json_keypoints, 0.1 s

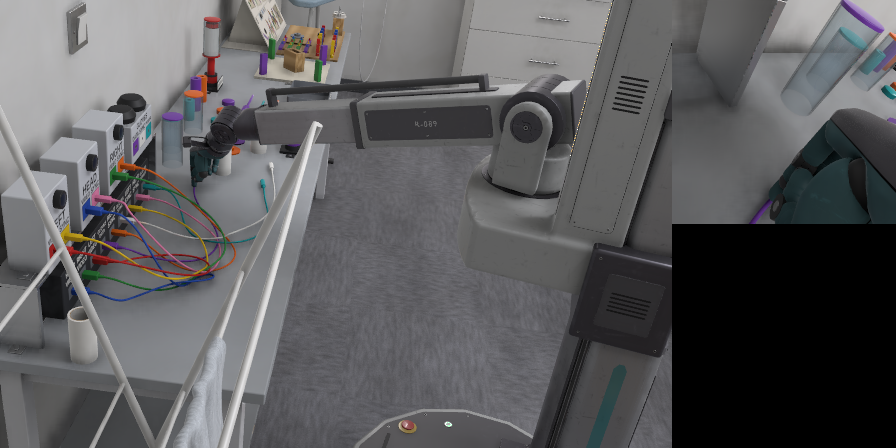R 812 -191 13, 11 9 -99, 67 -75 0, 0, tips 22 45 80, 18 50 119, 6 36 87, -9 31 78, -20 32 71. Base. Camera 52 1366 874, 22 -85 -48, -95 -30 10
{"arm": {"points": [798.7, -202.2, 131.6, 805.4, -183.5, 12.8, 818.7, -198.5, 12.9], "thumb": [21.6, 44.7, 79.9], "index": [17.7, 49.6, 119.2], "middle": [5.8, 36.1, 86.6], "ring": [-8.8, 31.4, 78.1], "little": [-19.6, 31.8, 71.4]}, "base": [0.0, 0.0, 0.000]}

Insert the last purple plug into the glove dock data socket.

{"arm": {"points": [796.8, -197.2, 130.7, 803.2, -178.5, 12.0, 816.5, -193.5, 12.0], "thumb": [21.8, 45.2, 80.4], "index": [17.3, 50.1, 119.3], "middle": [5.9, 36.0, 86.4], "ring": [-8.8, 31.4, 77.6], "little": [-19.3, 31.8, 71.3]}}
